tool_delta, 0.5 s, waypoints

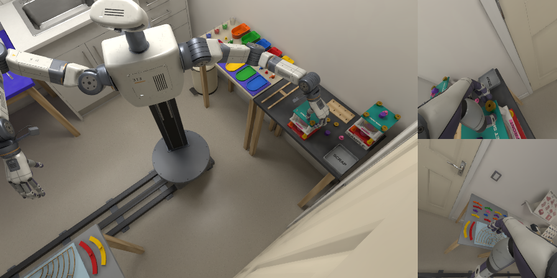R -673 871 312, 0 100 0, 30 0 -95, 96, tips 15 -12 123, 21 106 124, 4 106 125, -13 107 122, -28 104 102. L 449 1110 669, -1 100 1, -67 -1 74, 32, tips 15 -23 124, 24 -71 126, 7 -70 125, -10 -41 63, -22 -40 57. Base. Camera 1276, -5 88 47, 100 6 0

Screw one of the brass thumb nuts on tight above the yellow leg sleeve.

R500500500 L501500501500500381501t500500500i500501500m500500500r500500502l500500502 B500500500
